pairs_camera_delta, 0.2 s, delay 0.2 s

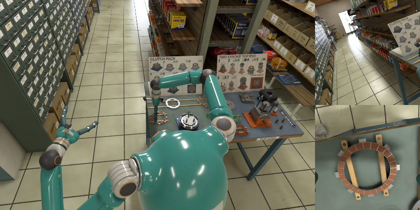R -12 46 1307, -2 72 70, -1 -70 72, 126, tips 0 -76 146, 12 74 147, -12 74 146. L -357 56 889, 17 -63 76, 90 41 14, 126, tips 0 75 145, 12 -74 147, -12 -74 147. Base. Camera 1011, 4 -72 -70

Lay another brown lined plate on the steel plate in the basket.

R: position x=-2 y=+1 z=+3 rotation rx=+0.2 ry=-0.2 rz=+0.2 thumb thumb_x=+0 thumb_y=+0 thumb_z=+0 index index_x=+0 index_y=+0 index_z=+0 middle middle_x=+0 middle_y=+0 middle_z=+0 | L: position x=+0 y=+0 z=+0 | base forward=+0 left=+0 turn_left=+0.0
